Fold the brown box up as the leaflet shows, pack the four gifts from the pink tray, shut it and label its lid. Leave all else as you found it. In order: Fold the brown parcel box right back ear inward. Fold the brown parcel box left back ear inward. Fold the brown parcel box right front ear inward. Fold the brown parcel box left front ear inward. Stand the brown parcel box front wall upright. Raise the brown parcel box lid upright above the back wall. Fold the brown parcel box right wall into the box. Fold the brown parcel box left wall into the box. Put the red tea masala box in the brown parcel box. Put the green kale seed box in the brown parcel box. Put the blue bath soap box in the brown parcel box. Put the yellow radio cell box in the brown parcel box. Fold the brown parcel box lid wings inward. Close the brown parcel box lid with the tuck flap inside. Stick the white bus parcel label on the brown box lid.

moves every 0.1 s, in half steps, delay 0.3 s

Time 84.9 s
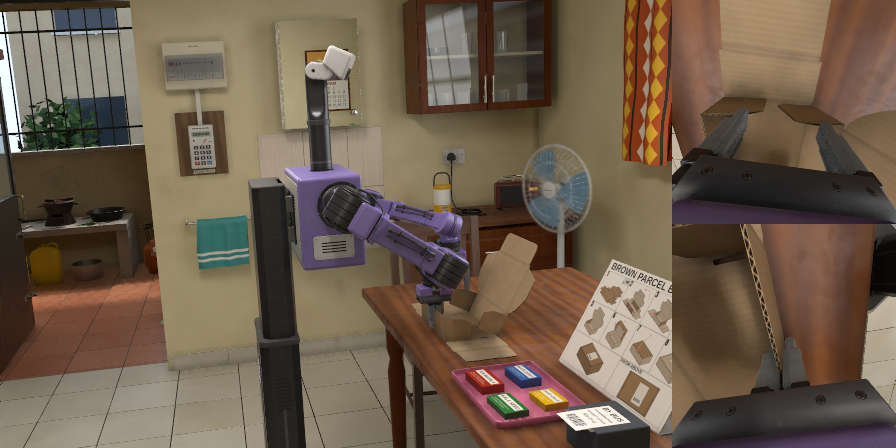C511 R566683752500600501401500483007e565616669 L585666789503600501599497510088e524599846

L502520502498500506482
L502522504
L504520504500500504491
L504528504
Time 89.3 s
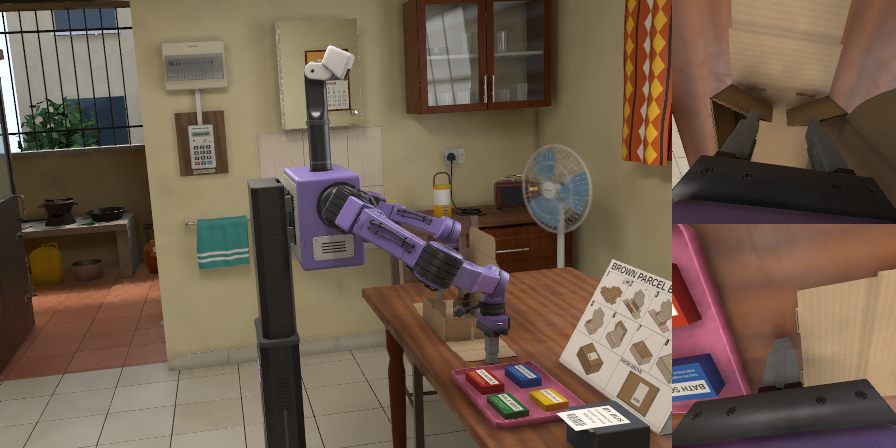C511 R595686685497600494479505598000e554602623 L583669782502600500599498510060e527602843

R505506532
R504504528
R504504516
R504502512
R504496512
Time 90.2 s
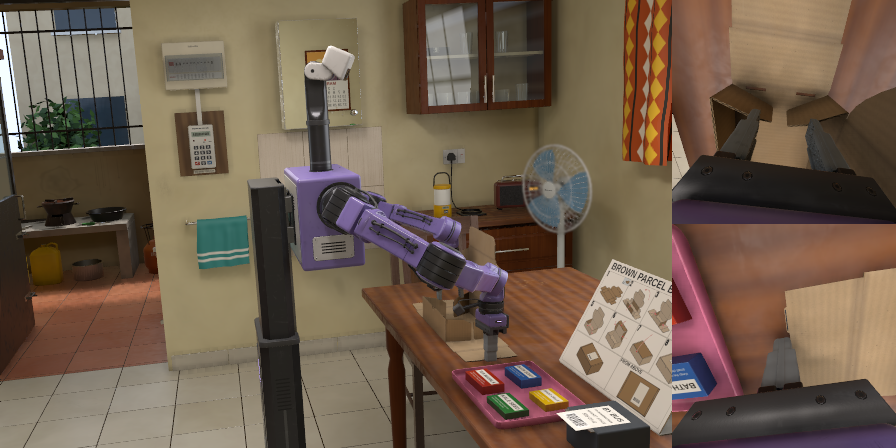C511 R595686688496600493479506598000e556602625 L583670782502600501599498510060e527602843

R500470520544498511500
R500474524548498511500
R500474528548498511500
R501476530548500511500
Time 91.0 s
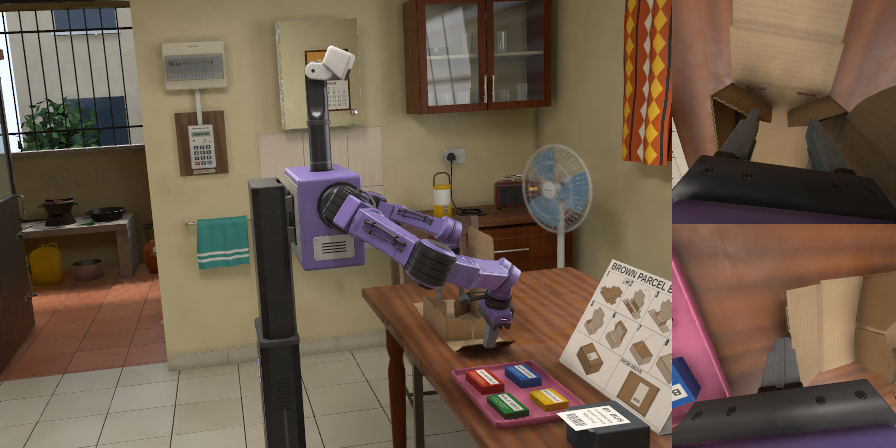C511 R594676692488594531480467592000e548599616 L584670782502600501599498510060e527602843

R505510530548510507500
R507522530546516503500
R508530526542516501500
R506538524528512502500
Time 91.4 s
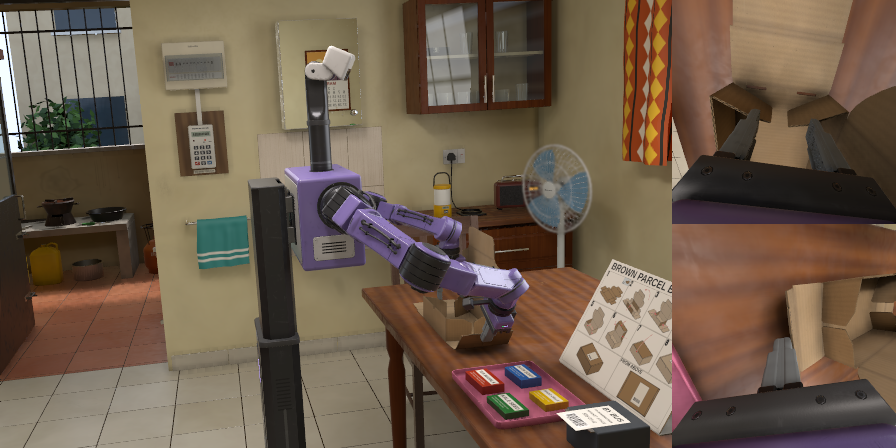C511 R594674697483580557483440578000e545601614 L584670782502600501599498510061e527602843

R504532522
R502512526
R502488524500500500522
R500470526
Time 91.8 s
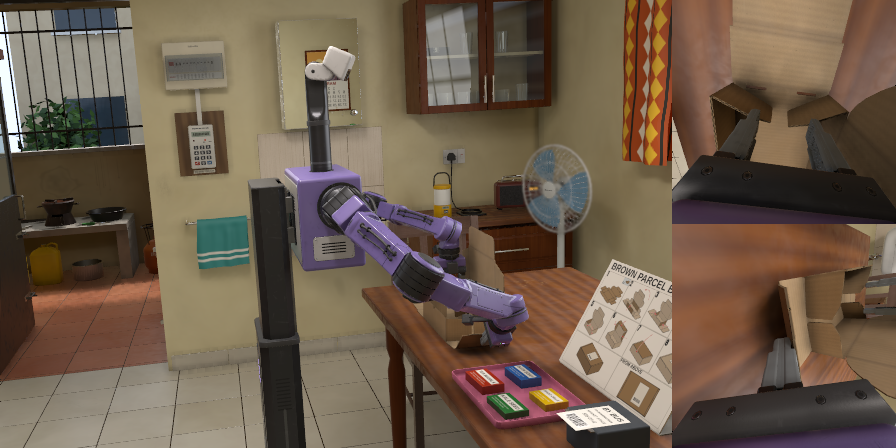C511 R594678700488563577490422562000e541606614 L584670782502600501599498510060e527602843

R499466532500500500540
R499470542500500502524e504498502
R497474548500500502528e506502506
R497474554e510504510
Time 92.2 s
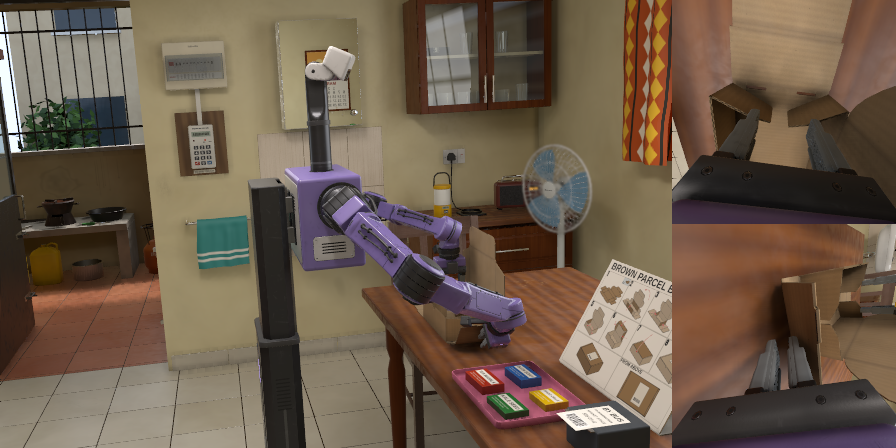C511 R594677704488561578490421561022e542606615 L584669782502600501600498510062e527602843

R497474556498500500500e514500512
R497476556e514502512
R497480550
R499486536
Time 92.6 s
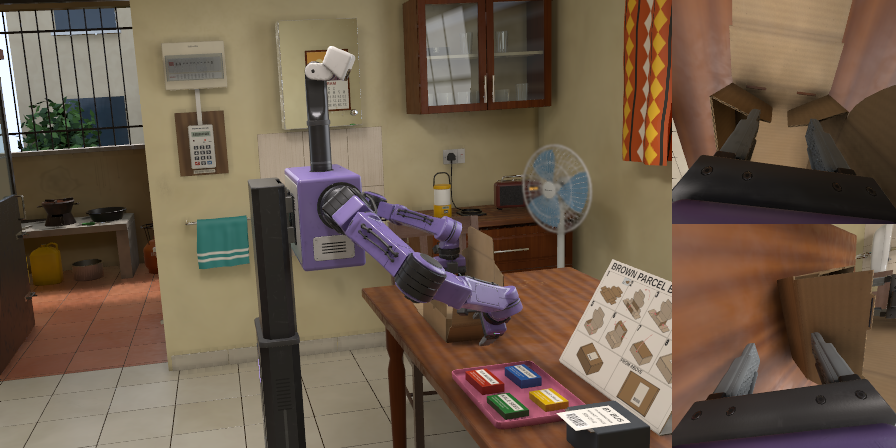C511 R593672711488561578491421560068e543606616 L584670782502600501599498510060e527602843

R502494520500500502503
hold
hold
R504504502500500500500
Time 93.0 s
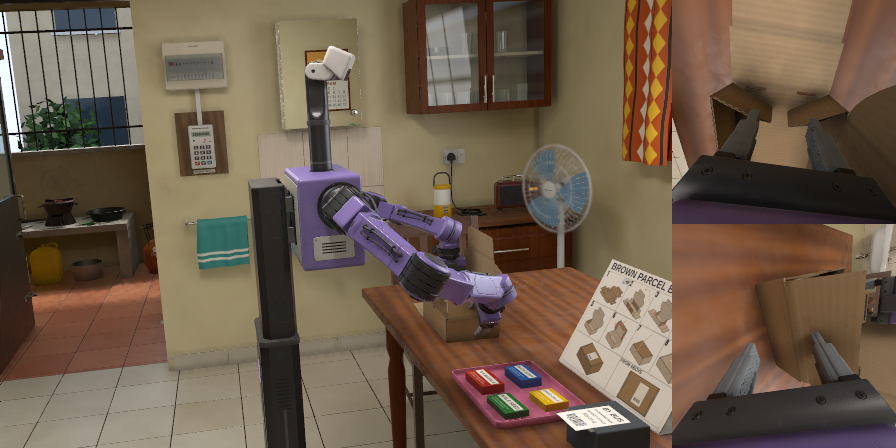C511 R591668719488562578490421561067e546606618 L584670782502600501599498510060e527602843

hold
hold
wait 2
R506504504
R508506504
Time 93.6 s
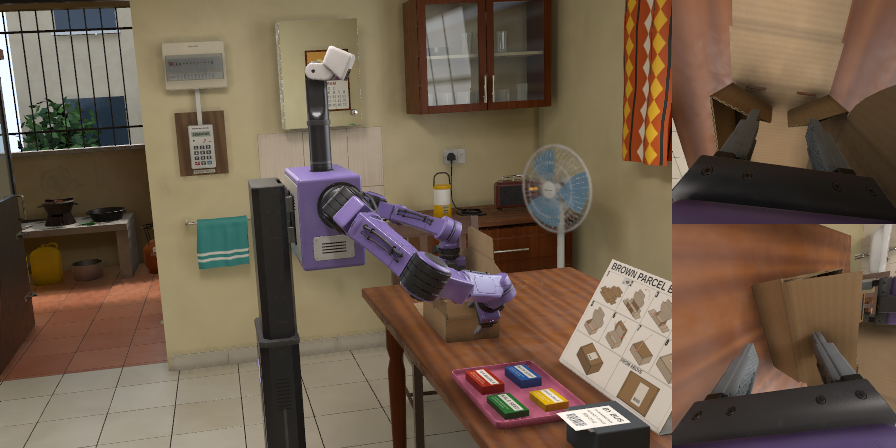C511 R591668720488561578491421561070e546606618 L584670782502600501599498510060e527602843

hold
R508506504
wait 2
R503504532
R501504558498502500500
R497504578492502500500
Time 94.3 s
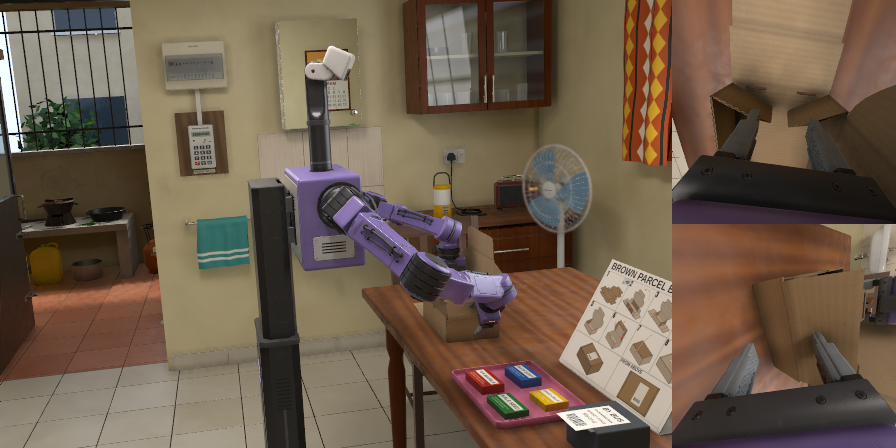C511 R592668720488561578490421560070e546607618 L584670782502600501599498510060e527602843

R497504572482502498500e537506539
R499506556474504494500
R501510536466506491495
R506514520460508485500
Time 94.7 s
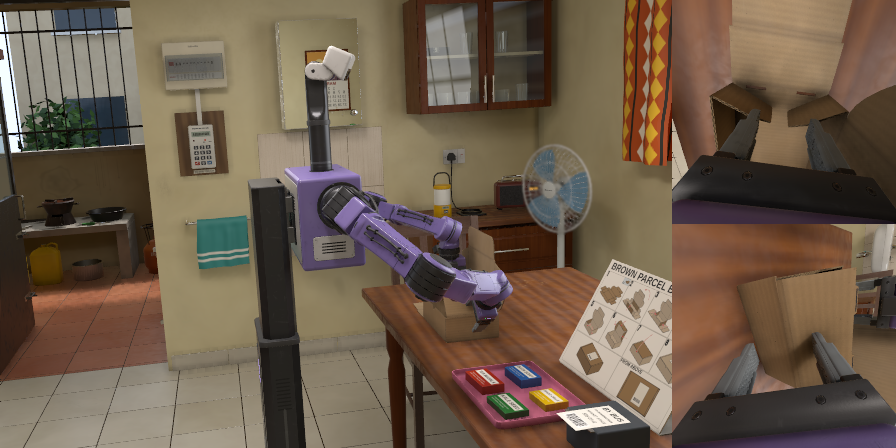C511 R591668728489563577491422562070e549608622 L584670782502600501599498510061e527602843

R510514510456510483489
R514516506454512479500e537482535
R516516504452512475496e535490541
R516516504451512471500
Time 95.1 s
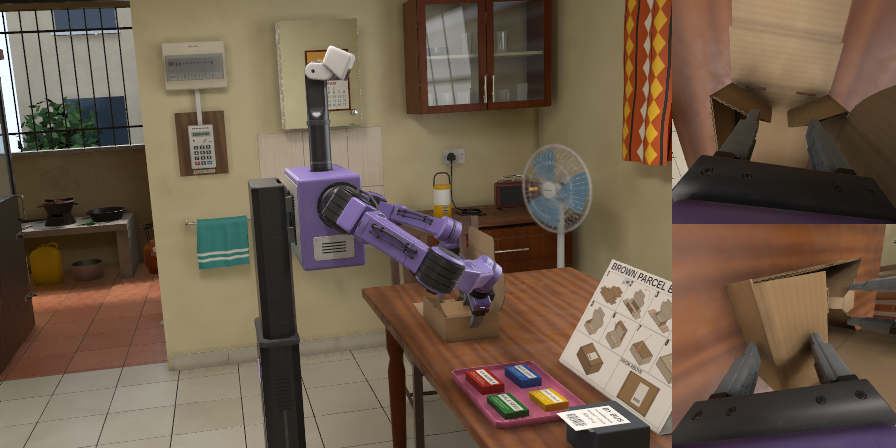C511 R590669734496577563489437577060e555606627 L584670782502600501599498510061e527602843

R518516504453510467496
R522522500455510461500
R526526498459510455492
R526530496463508453500e515522554
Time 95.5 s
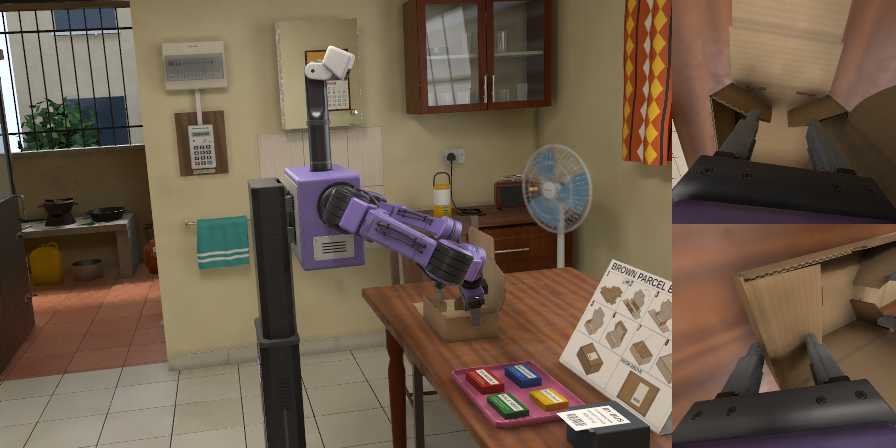C511 R592671734512591539487462592052e561603634 L584670782502600501599498510061e527602843

R524536498467506455494e507532552
R520546498471504460500
R516552502473502468500
R512546500482500480500
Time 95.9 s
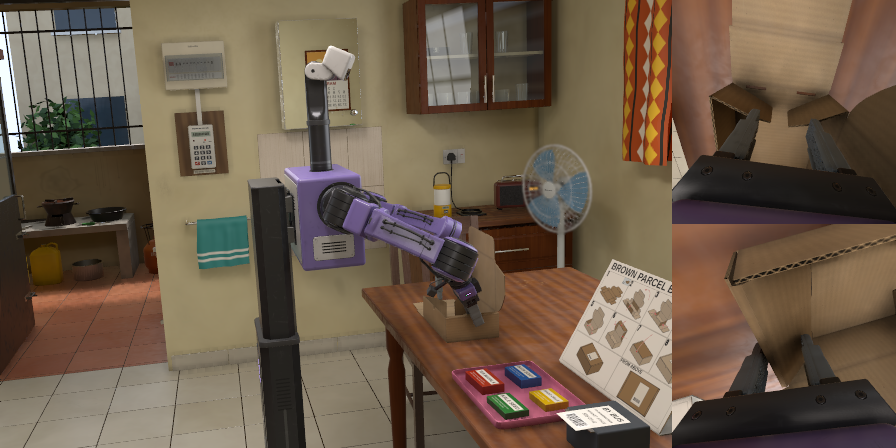C511 R595674734538591516485488598039e566604643 L584670782502600501599498510061e527602843

R506534498490500492497
R504520492
R506510488498502500490
R508502484498502500490
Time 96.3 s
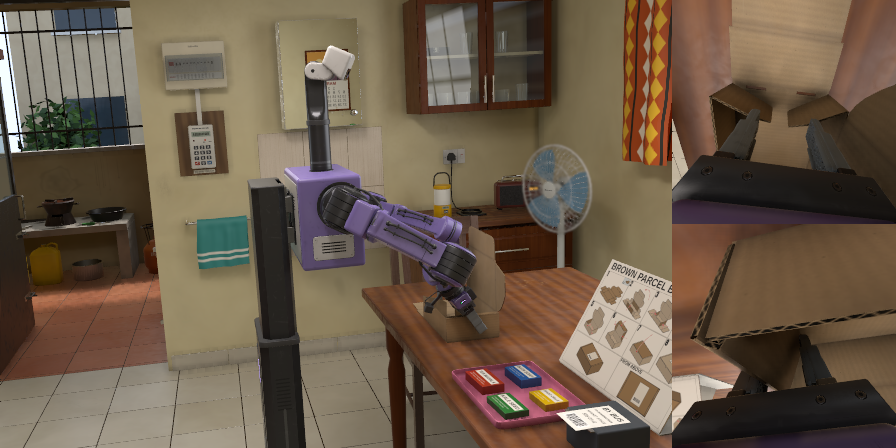C511 R597680733554584504485505599037e566609651 L584670782502600501599498510061e527602843

R508500486498502500490
R506498490500500500483
R504498496500500500491
R504500498498502500493
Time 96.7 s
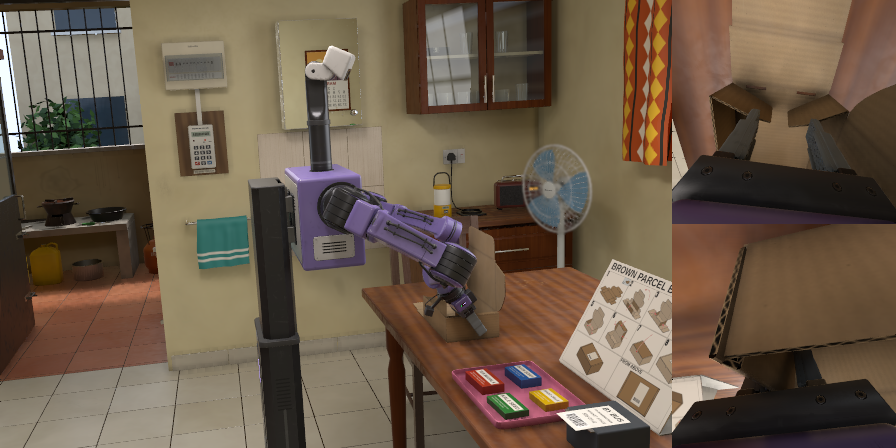C511 R597681731555584503486505599019e566609650 L584670782502600501599498510061e527602843

R504504498
R504510498
R504514498494502500509
R504520498
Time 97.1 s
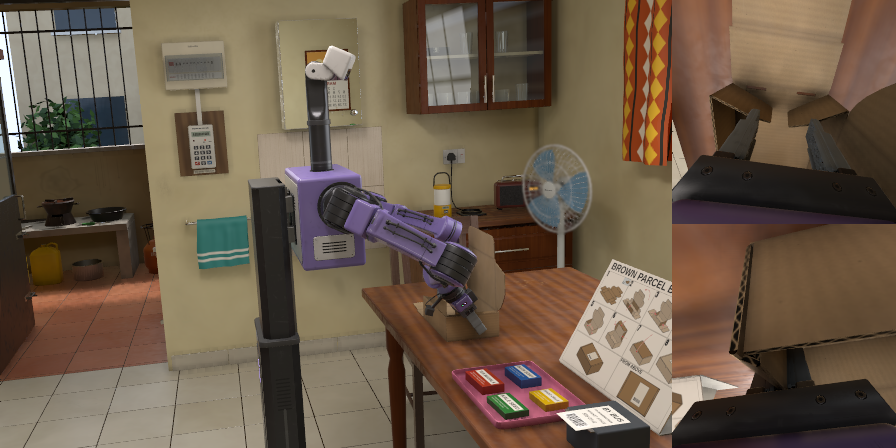C511 R597680731555584506485503599013e566608648 L584669783502600501599498510061e527601843

R504526498
R504532500
R504536498
R506536498e492520508
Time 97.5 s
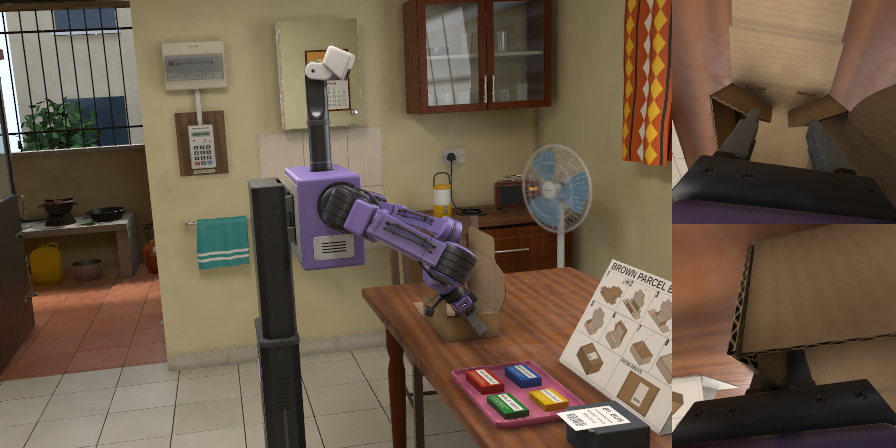C511 R597681731555584505485504599014e566608649 L584670782502600501599498510061e527601843

R506538498
hold
hold
hold
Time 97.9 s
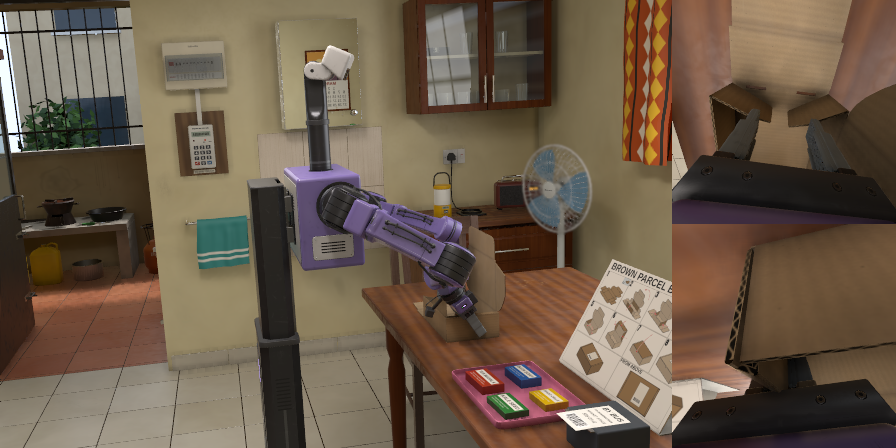C511 R597682731553584505485503599015e566609649 L584670782502600501599498510061e527602842

hold
R508534498
R508536498
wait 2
R506520506496502494514
R506506514496502494518
R506498518
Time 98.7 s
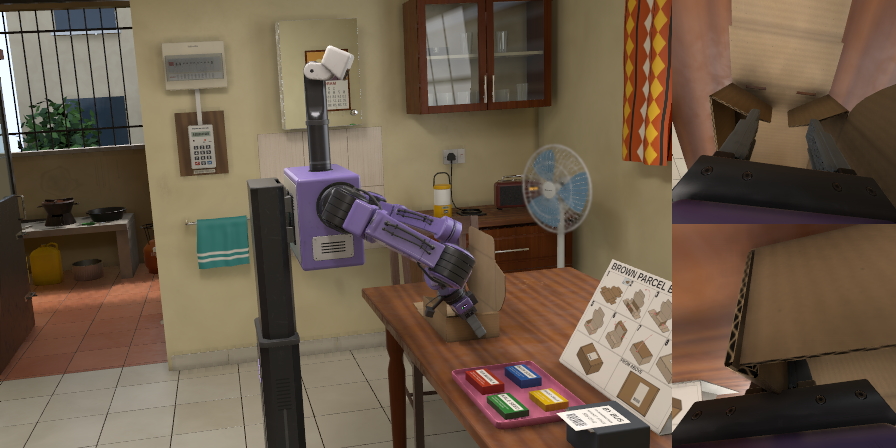C511 R597683731552585505485503599014e566609649 L584670782502600501599498510061e527602842

R506498516498502492496
R506504508
R506504498500502496483
R506502492
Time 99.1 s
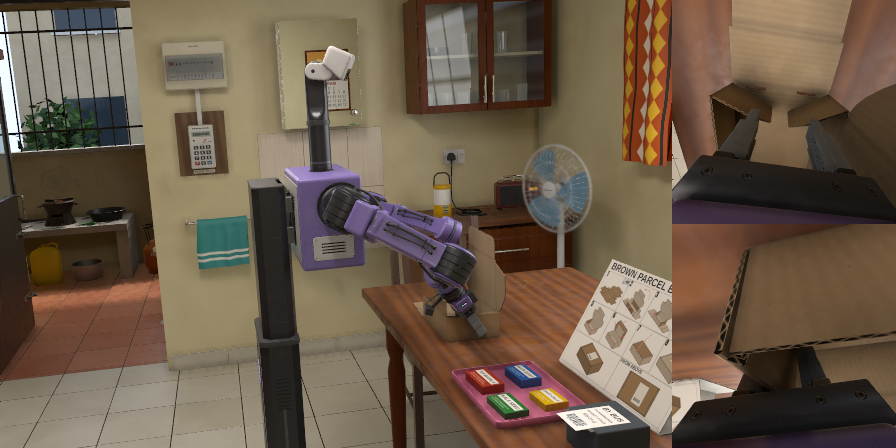C511 R597682732552585504485504599032e566609650 L584670782502600501599498510061e527602843

R506500496498500498493
R506498494496502498493
R506498492496502498493
R506500492
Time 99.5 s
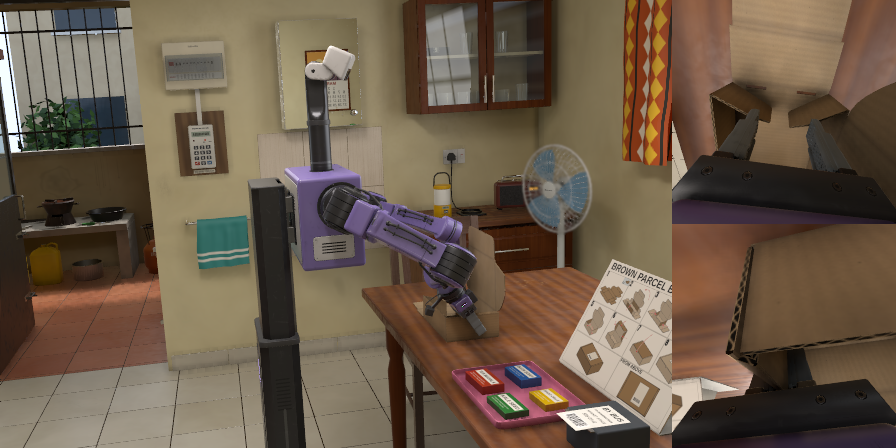C511 R597681731553584505485503599014e566609649 L584670783502600501599498510062e527601843

L500530498
R508502490
R508502490494502498509
R508506492
R508512494
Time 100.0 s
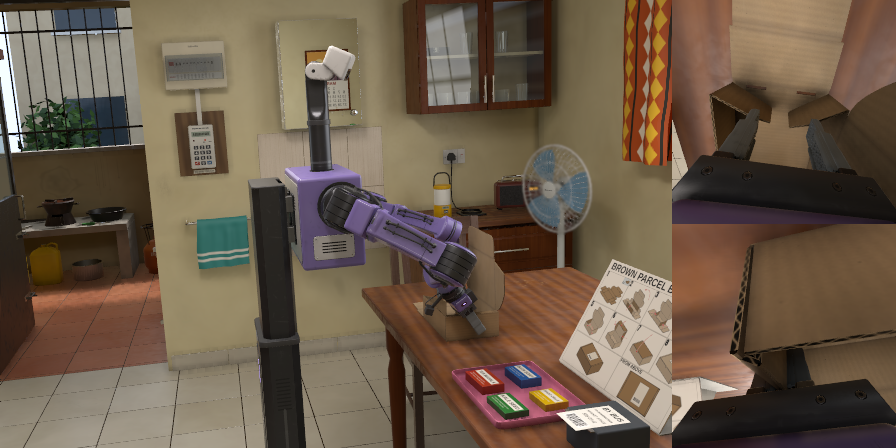C511 R597681731553584506485502599012e566608648 L584669783502600501600498510062e527601843

R506518500 L498530502
R506524500
R506530498
R506536498
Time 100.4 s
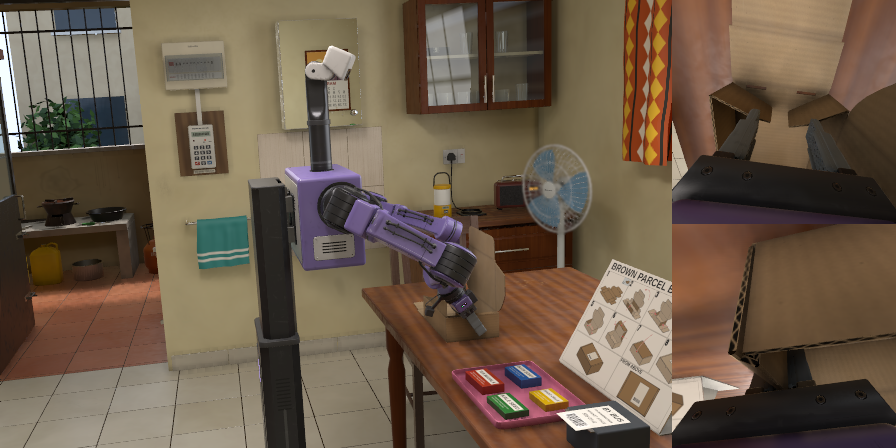C511 R597681731554584505485504599014e566609648 L584670782502600501600498510061e527601842

R506536498
R506538498
hold
hold
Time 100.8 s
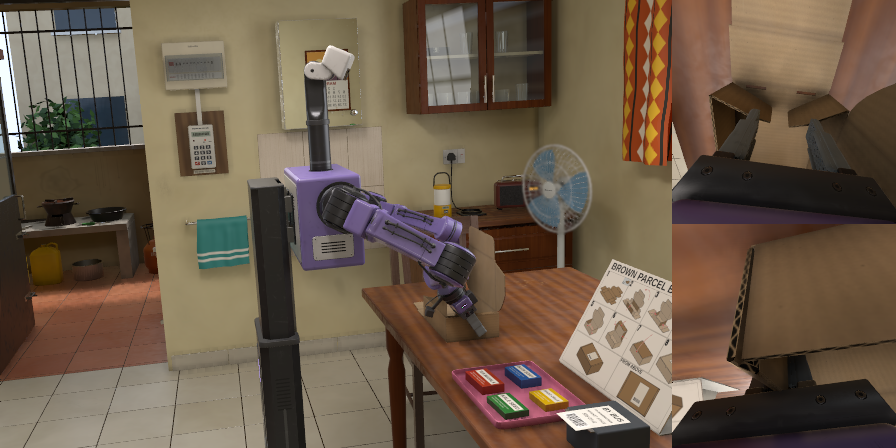C511 R597682731553584505485503599015e566608649 L584670782502600501600498510061e527601842

hold
R508534498
hold
Re492520508
R508536498
hold
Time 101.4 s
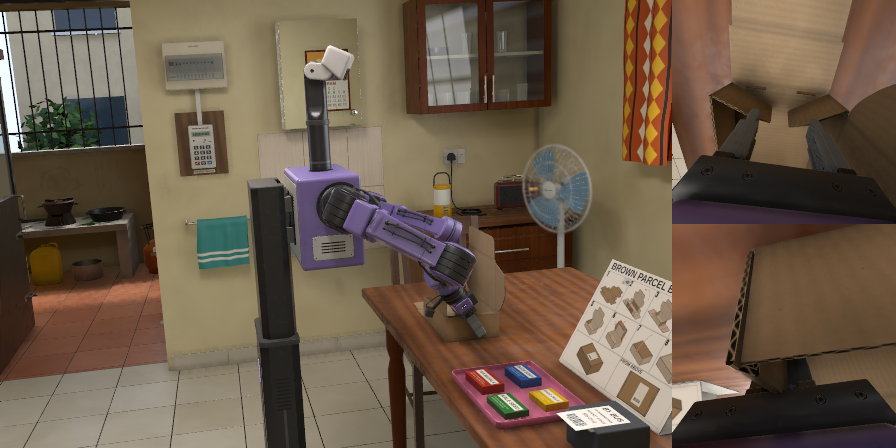C511 R597682731552585505485503599014e566609649 L584670782502600501599498510061e527602842

hold
R506506504500500502500
hold
R508504504
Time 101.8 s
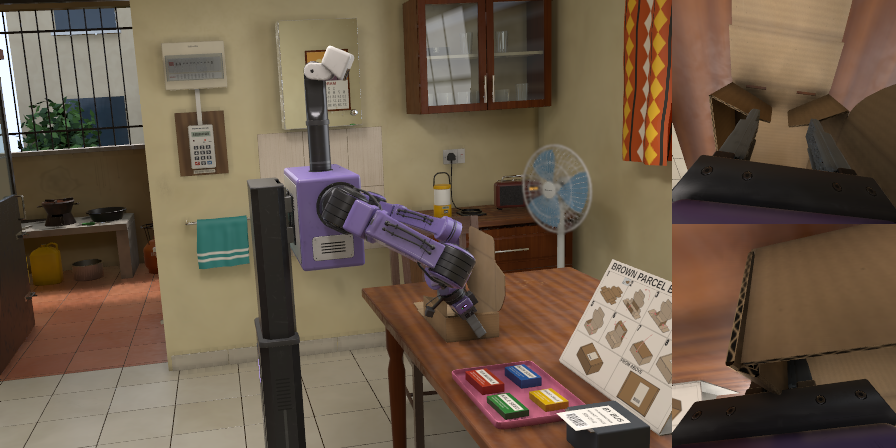C511 R597683731552585505485503599014e566609649 L584670782502600501599498510061e527602842

hold
R504502502500500500500
hold
hold
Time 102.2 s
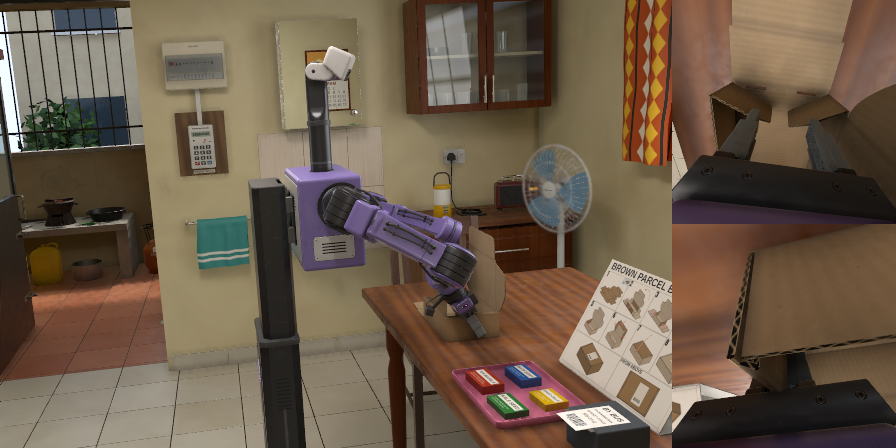C511 R597683731550586506485502599014e566609648 L584670782502600501599498510061e527602843

R504504502
R504504502498500500510
R504504502498500500504
hold
hold
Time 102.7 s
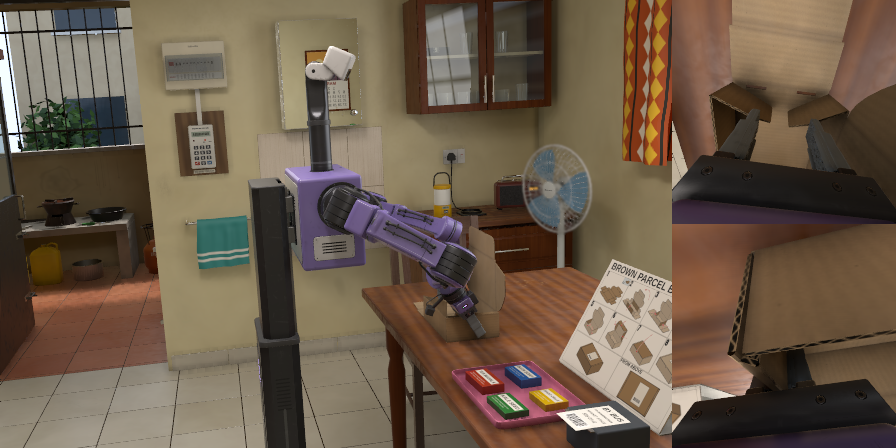C511 R597683731549587506485501599013e566609648 L584670782502600501599498510061e527602843

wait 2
R506524500
R508542500
R508546498
R508546498
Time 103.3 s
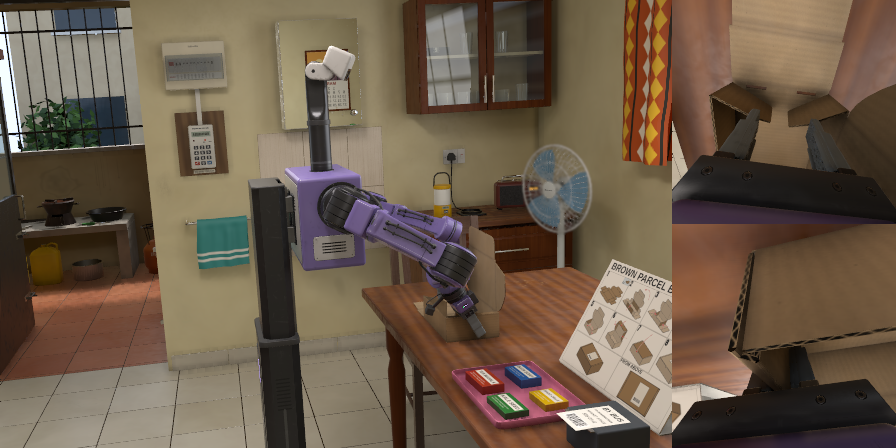C511 R597682731549587506485502599018e566608648 L584670782502600501599498510061e527602843

R510542496
R512540498
hold
hold
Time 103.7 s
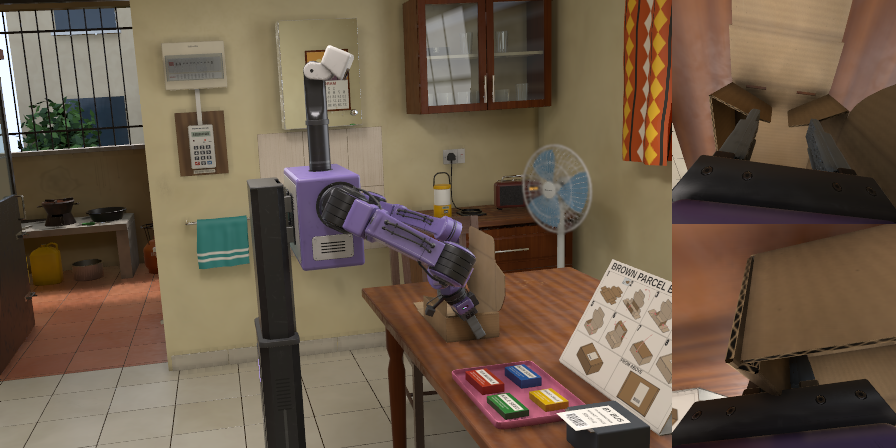C511 R596684731547588507485501599018e566608648 L584670782502600501599498510061e527602842

R514532498
R514526498498502490492
R514522498
R514518498498500490493
R514516498498500490493
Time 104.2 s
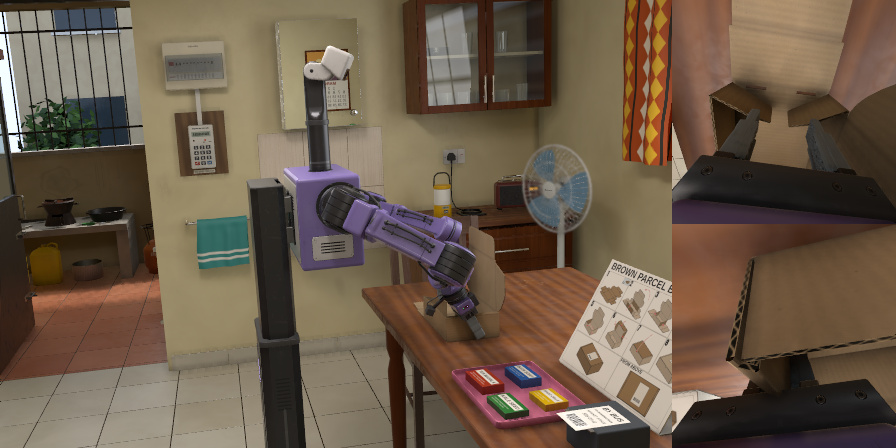C511 R596684731546588507484500599018e566608649 L584670782502600501599498510061e527602842

R514516498498500490494
hold
hold
hold
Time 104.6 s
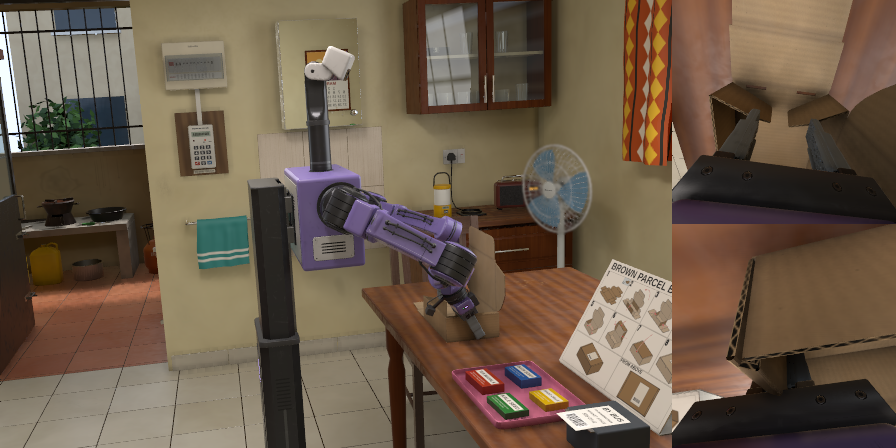C511 R596684731546589506485501599013e566608648 L584670782502600501599498510061e527602842

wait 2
R516518500498500486509
R518518500500500484500
R518522500500500482509
R516528500500500484500
R516532498498500486500
R514536498e490524506
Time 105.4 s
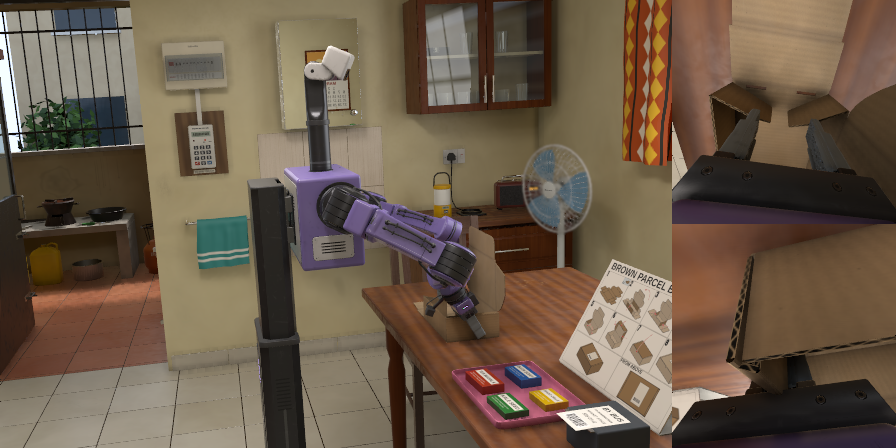C511 R597683731549587507485500599014e566608648 L584670782502600501599498510061e527602842

hold
hold
hold
L498526502
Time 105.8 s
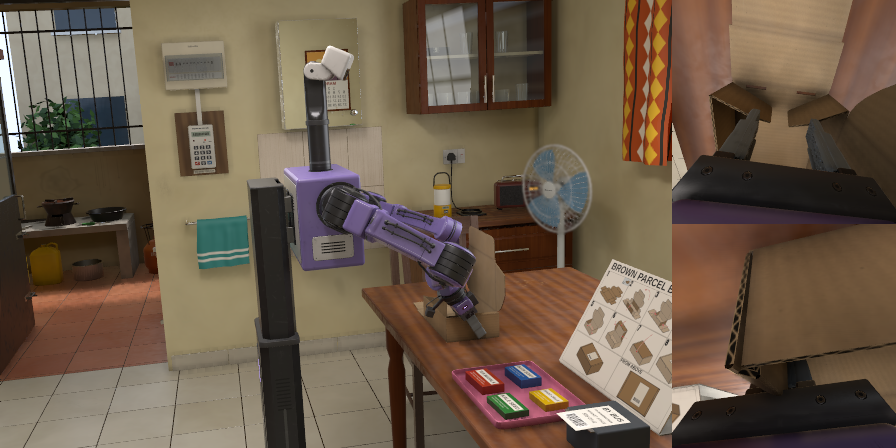C511 R597683731551586507485501599014e566608648 L584670782502600501599498510061e527602842

L500522502
L500520502
L500518502
hold
R512538498
L500518502
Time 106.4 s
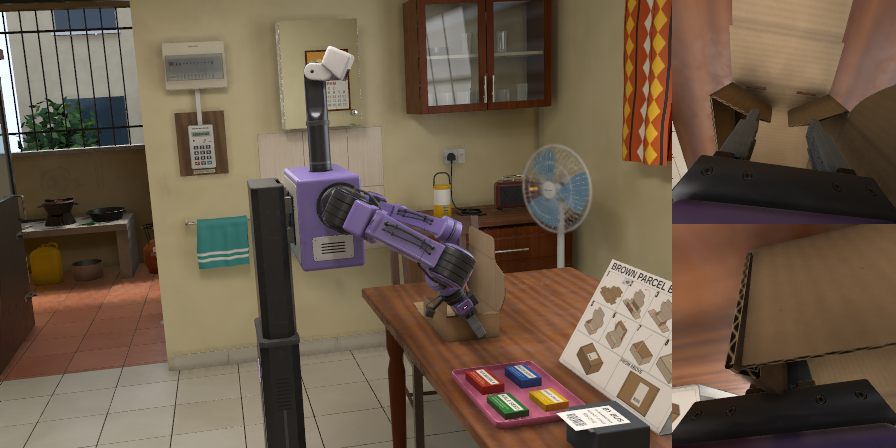C511 R597683731551586507485501599014e566609648 L584669782502600501599498510061e527602842

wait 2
R512522498496502492500
R512506498496500494500
R514494498494500494500
R514486498492500494500
R512486498488500494500
R508488498488502496500 L498518502
